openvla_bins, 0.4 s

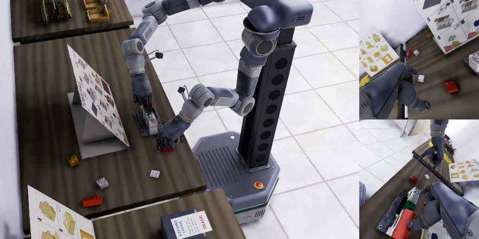R -138 -62 1715, -2 73 69, 32 66 -68, 52, tips 15 1 125, 15 92 125, 6 44 74, -9 40 65, -22 40 59. L -35 92 1558, -1 72 69, 89 -30 33, 56, tips 15 1 125, 15 -95 126, 7 -44 74, -10 -40 66, -21 -39 59. Base. Camera 1243, 1 -72 -69

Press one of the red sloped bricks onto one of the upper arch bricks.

128 139 139 128 128 128 137 128 128 128 128 128 128 128 128 128 128 128 128 128 128 128 129 128 128 128 128 128 147 128 128 128 128 128 128 128 128 128 128 128 128 128 128 128 128 128 128
